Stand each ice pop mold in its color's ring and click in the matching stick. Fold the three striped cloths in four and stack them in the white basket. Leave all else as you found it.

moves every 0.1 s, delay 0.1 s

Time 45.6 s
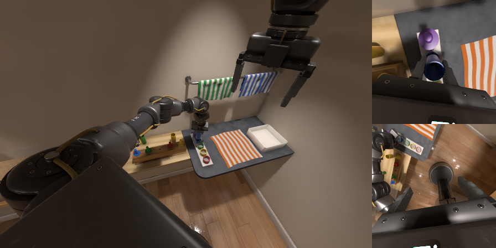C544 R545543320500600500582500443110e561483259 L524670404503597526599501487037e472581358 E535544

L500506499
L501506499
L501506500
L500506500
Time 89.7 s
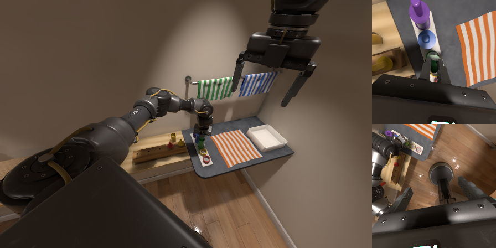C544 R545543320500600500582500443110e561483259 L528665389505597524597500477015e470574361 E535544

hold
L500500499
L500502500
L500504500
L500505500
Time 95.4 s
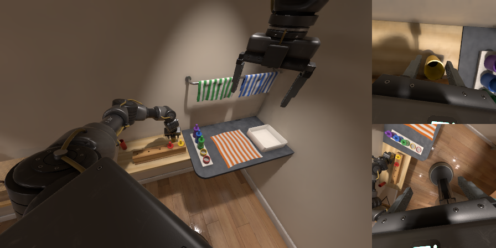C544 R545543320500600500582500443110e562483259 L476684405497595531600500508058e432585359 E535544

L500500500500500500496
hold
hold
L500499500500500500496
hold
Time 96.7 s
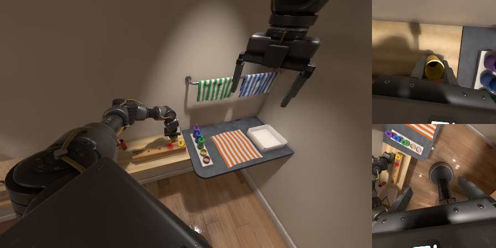C544 R545543320500600500582500443110e562483259 L476684405497595531600500508037e432585359 E535544

L500500500500500500496
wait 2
L500489500
L500477500
L500462500
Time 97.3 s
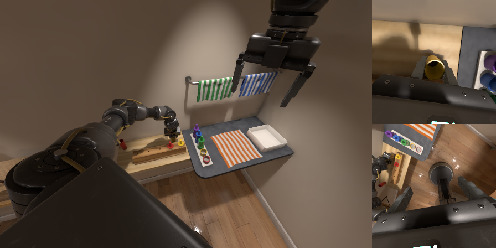C544 R545543320500600500582500443110e562483259 L476683405497595531600500508036e431584359 E535544

L500454499
L501449500e490472505
L502451499e494473505
L507458495500503501500e496477504
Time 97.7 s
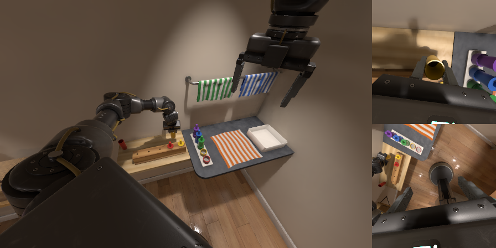C544 R545543320500600500582500443110e562483259 L476666405498595531600500508036e427576360 E535544

L515467490500507500500
L525478484499512500500
L532486480499515500500
L537493475500514501500
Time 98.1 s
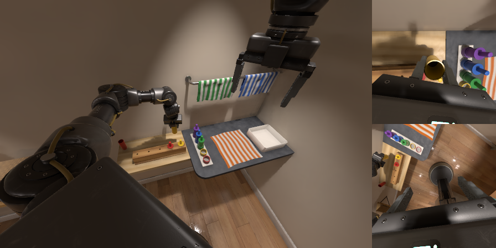C544 R545543320500600500582500443110e562483259 L482652402501595531600500499036e426569362 E535544

L540497472500511500500
L542499470500509500500e530496506
L541500469500508500500e533491506
L541500470500507500500e535492505
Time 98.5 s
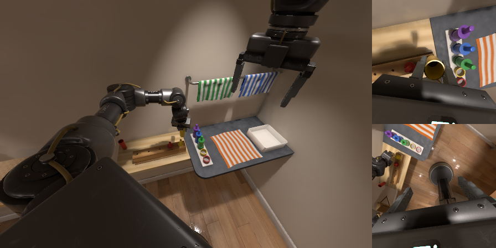C544 R545543320500600500582500443110e562483259 L497650391505595530599500483036e435569363 E535544

L542502470500507500500e540493503
L542505474500507500500e541497501
L543508479500506500500e541501499
L543514486e543511495
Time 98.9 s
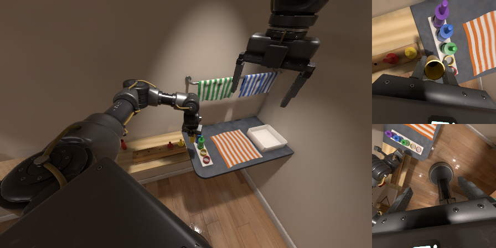C544 R545543320500600500582500443110e562483259 L513651380508595530596500473036e451566365 E535544

L542520492e541515493
L533529496e532523491
L521535499e520526491
L510534499
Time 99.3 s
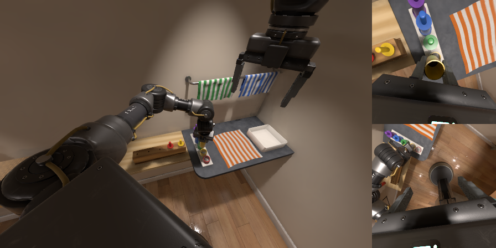C544 R545543320500600500582500443110e562483259 L529659375509595530596500470036e467571362 E535544

L502526500
L499514500
L499505500
hold
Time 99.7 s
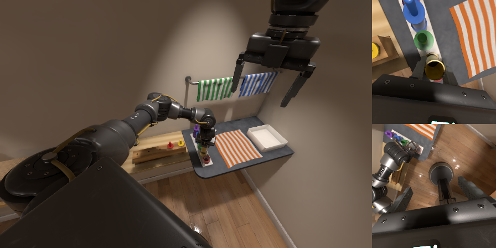C544 R545543320500600500582500443110e562483259 L532670375509595530596500470036e470579360 E535544

hold
L500501500
L500502500
L499504500
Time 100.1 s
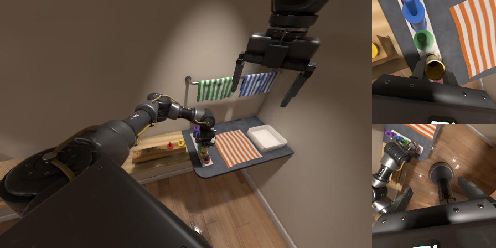C544 R545543320500600500582500443110e562483259 L532670375509595530596500470036e469579360 E535544

L499505500
L500506500
L500506500
L500506500
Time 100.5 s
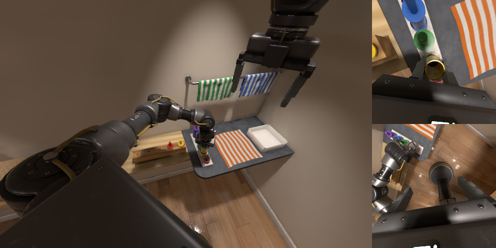C544 R545543320500600500582500443110e562483259 L531672375509595530596500471036e470580359 E535544

L500506500
L500506499
L500506499
L500506500
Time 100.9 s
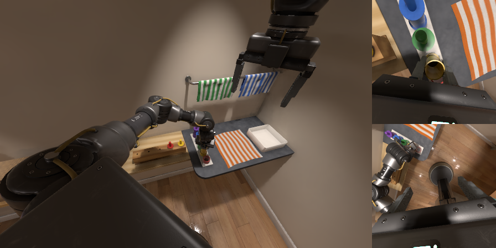C544 R545543320500600500582500443110e562483259 L532674375509595530596500471036e470582359 E535544

L500506500
L500506500
L500506500
L500506500
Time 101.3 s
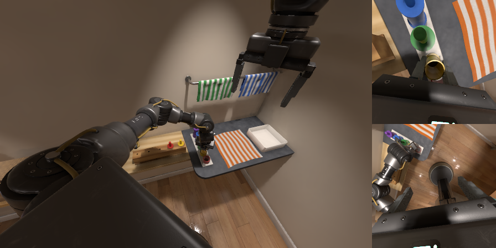C544 R545543320500600500582500443110e562483259 L532677375509595530596500470036e470584358 E535544

L500506499
L500506499
L500506500
L500505500
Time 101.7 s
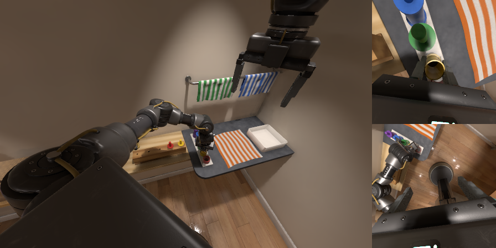C544 R545543320500600500582500443110e562483259 L532679375509595530596500471036e470585358 E535544

L500504500
L500500500
hold
hold
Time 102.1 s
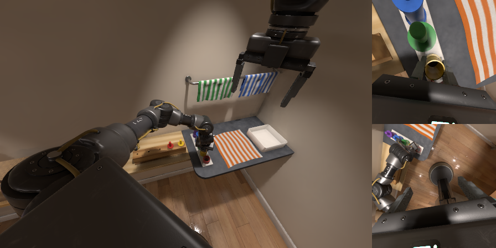C544 R545543320500600500582500443110e562483259 L532681376509595530596500471036e471586357 E535544

hold
hold
hold
L500500500500500500515
L500500500500500500514
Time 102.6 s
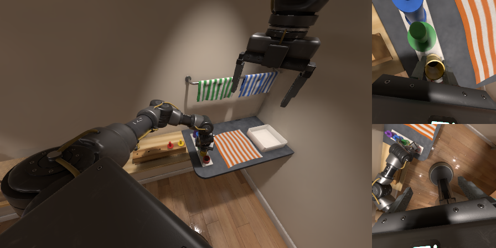C544 R545543320500600500582500443110e562483259 L532680375509595530596500470036e470586357 E535544

hold
hold
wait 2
L500489499
L500477499
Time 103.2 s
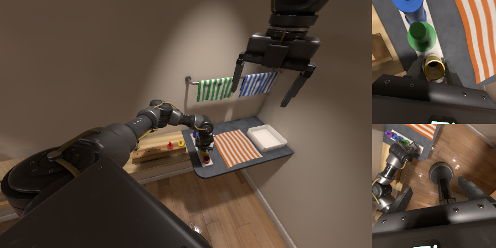C544 R545543320500600500582500443110e562483259 L531681375509595530596500470050e470586357 E535544

L501463500
L499457500499500500503
L495456500499501501500e492474509
L486463500498502501496e486474509
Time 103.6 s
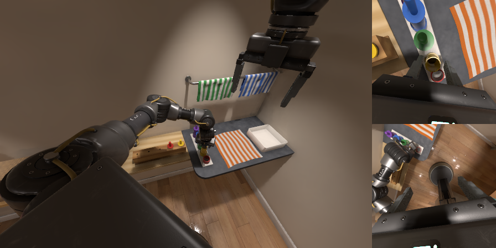C544 R545543320500600500582500443110e562483259 L532668375510595529596499470053e468579360 E535544

L473476500496504502500
L460488502495505502500
L453497507496504502496
L451501512497503501500
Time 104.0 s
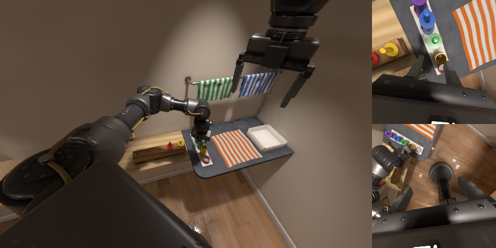C544 R545544320500600500582500443110e562483259 L522657376509596525594500466049e458572363 E535544

L453503516498501501496
L454504518
L457505519500500500497
L460507517e462498495
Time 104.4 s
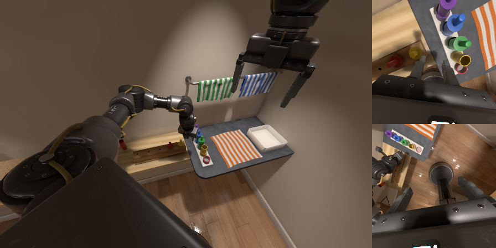C544 R545544320500600500582500443110e562483259 L503658381508597522593500464041e441571364 E535544

L473512511e477501496
L488515505e492504498
L498512501
hold
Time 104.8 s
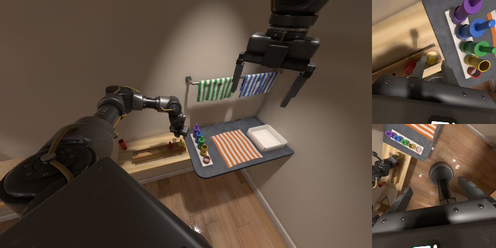C544 R545543320500600500582500443110e562483259 L492662386509597522593500463038e431572362 E535544

hold
hold
hold
hold
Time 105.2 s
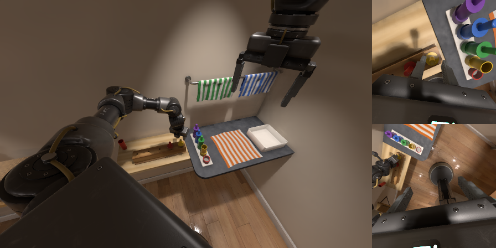C544 R545543320500600500582500443110e561483259 L492663387508597522593500464038e430572362 E535544

L500505500
L500512500500500500497
L500520500500500500507
L499524501
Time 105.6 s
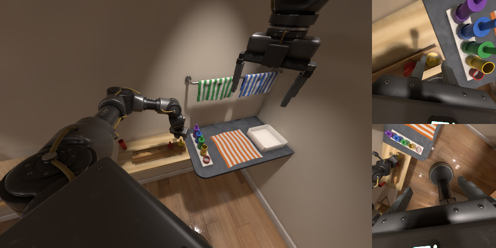C544 R545543320500600500582500443110e562483259 L492665387508597522593500464038e431573362 E535544

L499521500
L499515500
L501507500
hold
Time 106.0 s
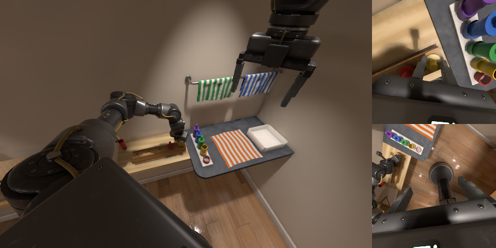C544 R545543320500600500582500443110e562483259 L492674387509597522593500464035e432578361 E535544

hold
hold
hold
L500500500500500500465
hold
